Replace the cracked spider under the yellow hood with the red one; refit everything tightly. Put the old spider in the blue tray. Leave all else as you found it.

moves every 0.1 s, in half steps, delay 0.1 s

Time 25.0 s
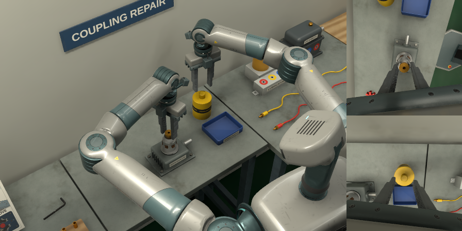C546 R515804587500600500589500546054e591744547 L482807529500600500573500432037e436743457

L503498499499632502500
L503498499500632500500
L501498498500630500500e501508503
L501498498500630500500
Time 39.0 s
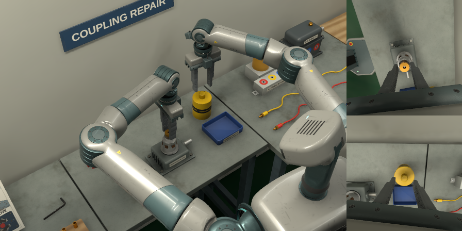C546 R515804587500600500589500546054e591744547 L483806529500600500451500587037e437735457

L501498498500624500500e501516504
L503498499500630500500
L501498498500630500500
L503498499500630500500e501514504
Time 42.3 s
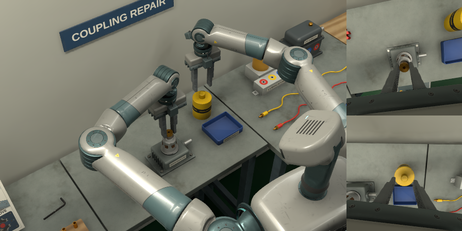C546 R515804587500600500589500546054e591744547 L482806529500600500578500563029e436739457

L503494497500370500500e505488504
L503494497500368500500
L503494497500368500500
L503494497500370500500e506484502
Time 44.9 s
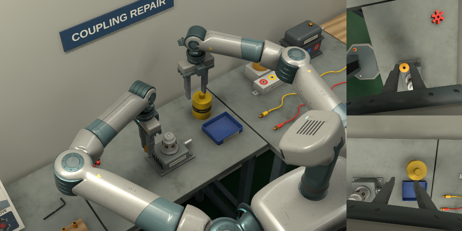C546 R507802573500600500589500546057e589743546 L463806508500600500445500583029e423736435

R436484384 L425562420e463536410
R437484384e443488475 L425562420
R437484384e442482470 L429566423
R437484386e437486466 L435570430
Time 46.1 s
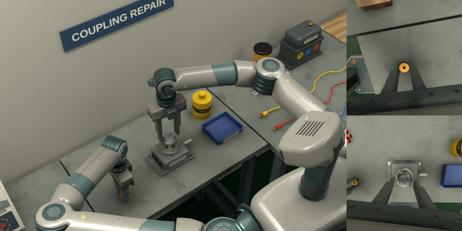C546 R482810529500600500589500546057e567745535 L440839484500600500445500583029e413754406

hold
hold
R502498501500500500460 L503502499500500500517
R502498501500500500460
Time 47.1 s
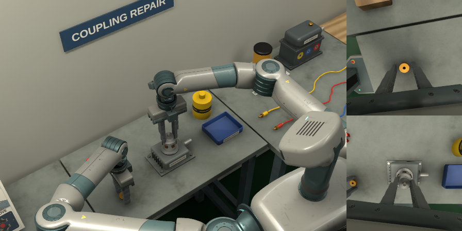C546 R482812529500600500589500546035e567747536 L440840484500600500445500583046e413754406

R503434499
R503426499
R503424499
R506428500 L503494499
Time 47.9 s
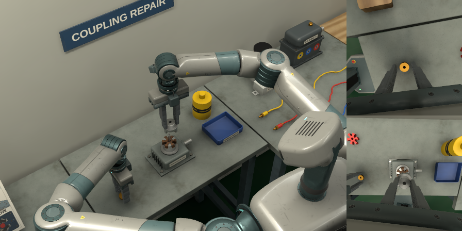C546 R486793529500600500589500546035e570736536 L440836484500600500445500583050e413752405

R626492519 L556406553500514500500e516458566
R631494518 L569412565500518500500e523458584
R631496518 L575418572500520500500
R631496518 L576418574500520500500
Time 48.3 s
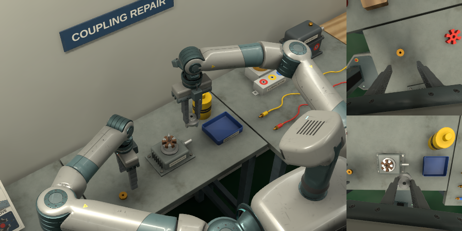C546 R506791533499600500589501546035e590735545 L448820493500600500451500587076e415745414

R631496518 L578420575500520500500
R632496517 L580422577500522500500
R631494518e622506513 L583430580500522500500
R631494518e624504508 L588442584502524501500e561464603
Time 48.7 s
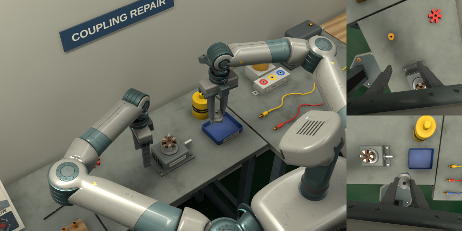C546 R525791536500600500589500546035e611736551 L460808504500600500460500592076e422737431

R631496518e626504500 L591460587502524501500
R631496518 L589476587502524501500
R629496518 L573502571500520500500
R629494518 L549522548500514500500
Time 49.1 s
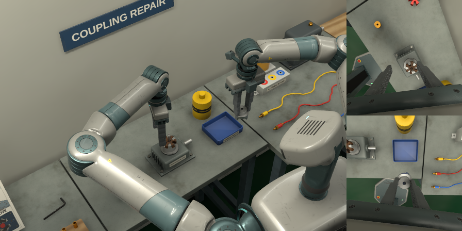C546 R551791541499600500589501546035e634737552 L476798522500600500476500597076e432732449

R627494517 L526524523
R625494517
R626494515e616510461
R621496515
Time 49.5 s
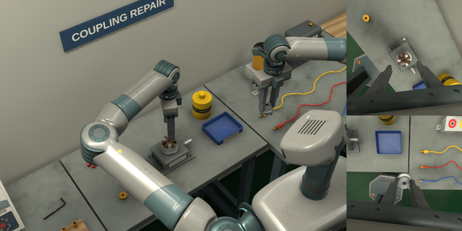C546 R574790545499600500589501546035e657740548 L483802529500600499482501598076e438734457

R603494513 L499498496502500501500
R579496510
R547496505
hold
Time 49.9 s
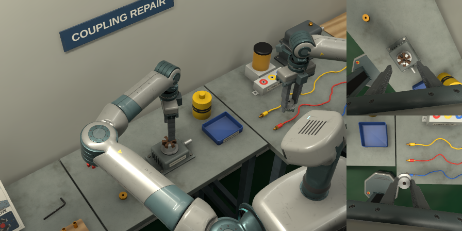C546 R593790548499600500589501546035e675742541 L483801529500600500482500598076e437734457

hold
hold
L499498497
hold
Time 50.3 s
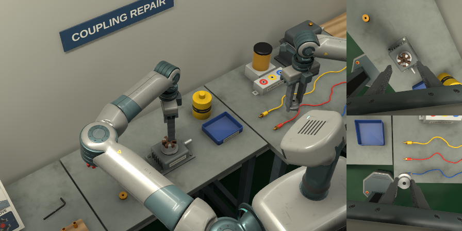C546 R596790549500600500589500546035e677742540 L483802529500600500482500598076e437734457

hold
hold
R497494497 L497498497
hold
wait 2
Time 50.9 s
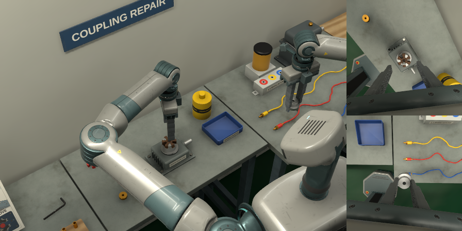C546 R595790549500600500589500546035e677742540 L483802529500600500482500598076e437734457

hold
L499506497500516500492
L499512497500530500500
L497516495500540500500
L497516495500544500500
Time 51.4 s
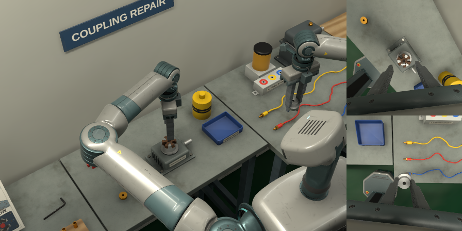C546 R595790549500600500589500546035e677742540 L483803529500600500490500599068e437735457

L499518496500544500500
L499518497500544500500e499512502
L499516497500544500500
L499516497500542500500
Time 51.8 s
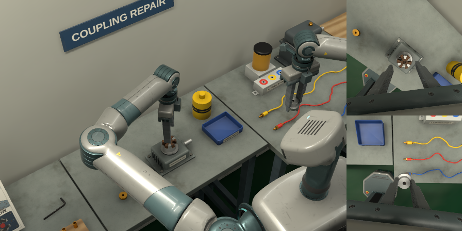C546 R595790549500600500589500546035e677742540 L483806529500600500513500599068e437738457

L499526496500536500500
L499538497500528500500
L499550497500518500500
L499554497
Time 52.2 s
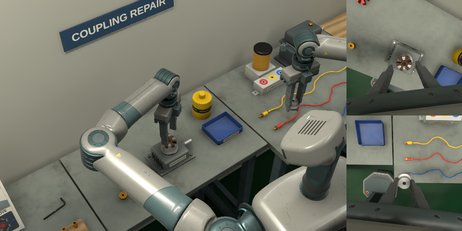C546 R595790549500600500589500546035e677742540 L482811529500600500539500592068e436740457

L499540496
L501520496
hold
L501498498500500500460
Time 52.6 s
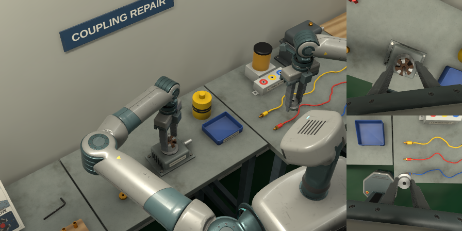C546 R595790549500600500589500546035e677742540 L482818529500600500542500591068e436745457

L499498497500500500460
L499498497501500498460
L499498497501500498490
L499494496500500500490
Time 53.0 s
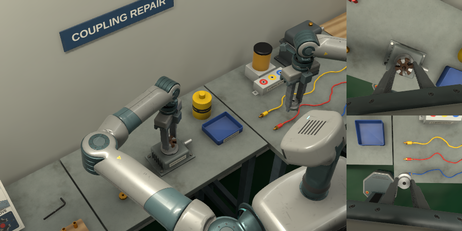C546 R595790549500600500589500546035e677742540 L482818529500600500543500591053e436745458

L499474496500500500490
L499450497
L501428498e506458500
L501418498
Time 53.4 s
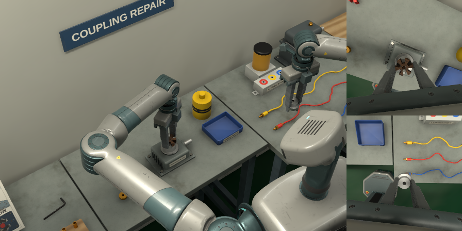C546 R595790549500600500589500546035e677742540 L482815529500600500543500591053e436743457

L511418504
L525428513
L557452532
L587480550
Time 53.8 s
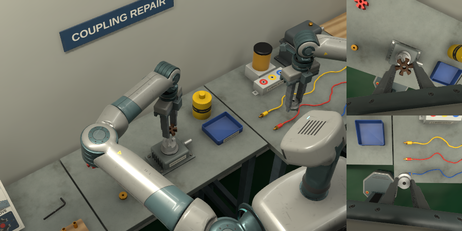C546 R595790548500600500589500546035e677742540 L484801530500600500542500591053e438735458

L607508563
L614526568e594510584
L613540565
L608550561
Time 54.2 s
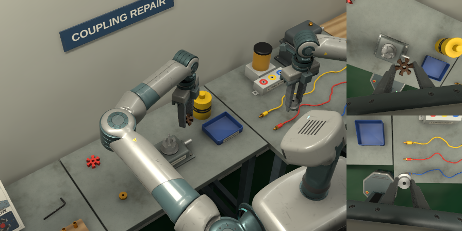C546 R595790549500600500589500546035e677742540 L501801541500600499543501591053e452735471

L604560560
L602562560
L601566559
L597566558e611546554
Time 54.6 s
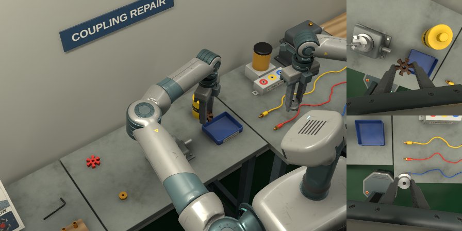C546 R595790549500600500589500546035e677742540 L520811552500600499542501591053e469741484

L572570543e585546537
L543568523e554540522
L516548508e524532510
hold
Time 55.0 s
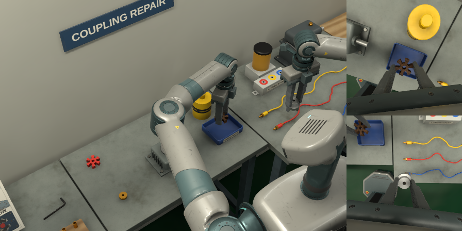C546 R596790549500600500589500546035e677742540 L534823561500600499542501591053e484748492

hold
hold
hold
L500520500
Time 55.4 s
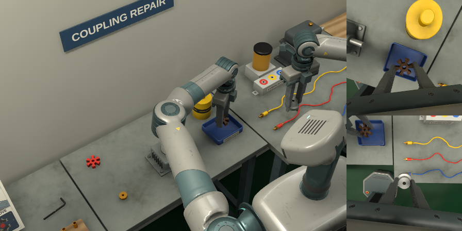C546 R595790549500600500589500546035e677742540 L534826562500600500542500591053e485750492

L500544500
L500560500
L500558500502500501500
L500544500
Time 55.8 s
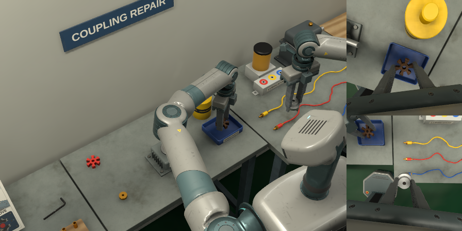C546 R595790549500600500589500546035e677742540 L534832562500600499543500590053e486754493

L499530496
hold
L499504496500500500510
hold
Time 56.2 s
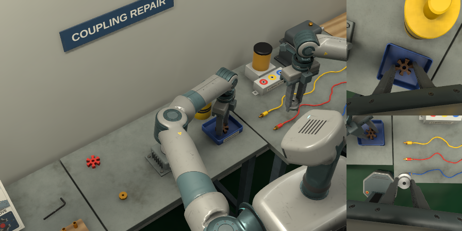C546 R595790549500600500589500546035e677742540 L534839562500600500543500590053e486758493

hold
L499498497
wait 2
L499472497
L499444497500500500513
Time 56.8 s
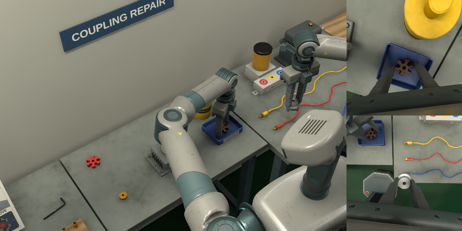C546 R595790549500600500589500546035e677742540 L534839562500600500543500590063e486758493

Re497500501 L491416495e494450498
L479406489
L449410481500504500500
L420420473500508500500
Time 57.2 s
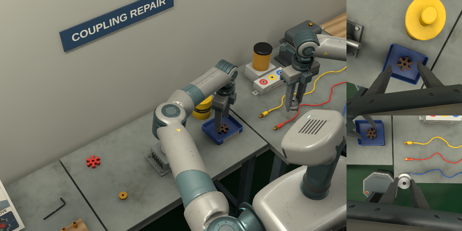C546 R595790549500600500589500546035e677742540 L533828562500600500543500590076e484751492

L399428468500510500500
L391434466500510500500e417464458
L389436465500510500500e420464454
L389438465498510499500e429466455
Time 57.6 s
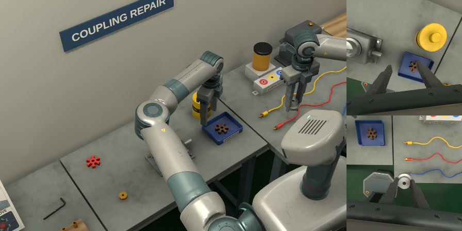C546 R595790549500600500589500546035e677742540 L518814557500600501547500588076e470743486

L389438465498510499500
L387444466500510500500
L383452465500512500500
L380464462500512500500
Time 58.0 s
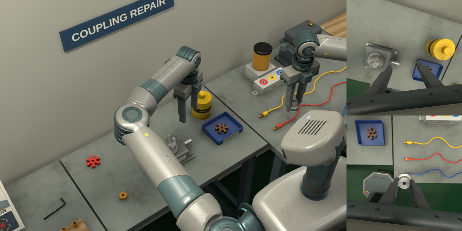C546 R595790549500600500589500546035e677742540 L498804551500600501553500585076e456737476

L376478461497512501500e440492446
L376490461499512502500
L375502463499512502500
L376514461500512500500
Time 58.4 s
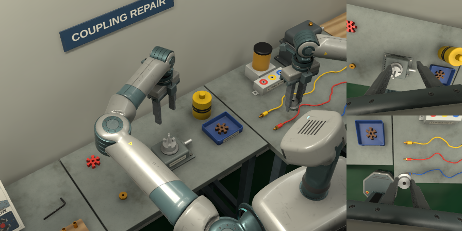C546 R595790549500600500589500546035e677742540 L477799545500600500559500581076e445736465

L378526461500510500500
L380532462500510500500e455524451
L381538464499510502500e462524456
L381540464499512502500e466522457
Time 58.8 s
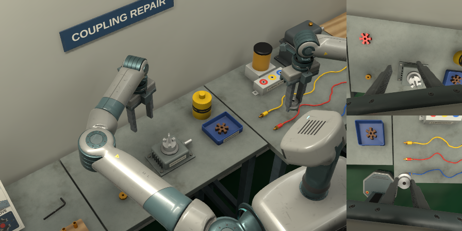C546 R595790549500600500589500546035e677742540 L455803538500600500564500576076e435740455

L381542464500512500500
L382542463500512500500
L382542463500510500500
L384542463501510503500
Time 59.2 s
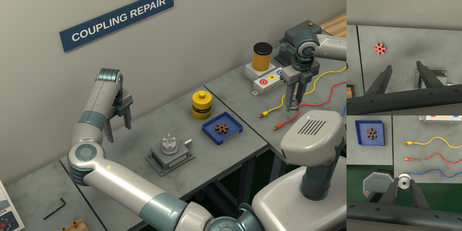C546 R595790549500600500589500546035e677742540 L434811532500600500570500571076e428744446

L387546466501510503500
L395552467499510502500e491528484
L425558477500508500500
L458560486
